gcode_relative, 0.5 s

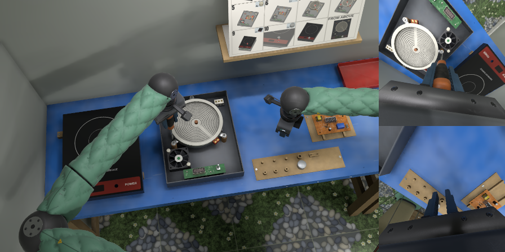R 656 -119 117, 0 0 -100, 75 -66 0, 17. L 752 265 222, 0 0 -100, -36 93 0, 29. Base. Camera 105 317 1415, 46 -8 -89, -26 -96 -5

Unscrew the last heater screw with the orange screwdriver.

T2 G91 G1 X-0.2 Y0.6 Z-0.3 A0.0 B0.2 C-42.9 S0.0
